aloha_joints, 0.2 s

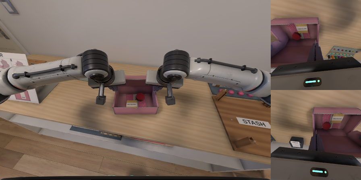R joints 78 34 -78 119 54 -96 88, 489 -106 164, 48 -1 -88, 12 99 5, 2. L joints 79 33 -80 119 56 -95 88, 489 105 164, 48 1 -88, -11 99 -5, 2. Torso joints 373. Base. Head 0 49. Camera 148 0 540, 66 0 -75, 0 -100 0
[1.382, 0.583, -1.391, 2.074, 0.969, -1.657, 1.536, 0.01, 1.357, 0.585, -1.367, 2.080, 0.950, -1.672, 1.530, 0.01, 0.373, 0.000, 0.000, 0.000, 0.001, 0.851]

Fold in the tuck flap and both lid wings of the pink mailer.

[1.323, 0.610, -1.484, 2.196, 0.712, -1.639, 1.646, 0.00, 1.299, 0.609, -1.457, 2.195, 0.705, -1.652, 1.634, 0.00, 0.373, 0.000, 0.000, 0.000, -0.001, 0.850]
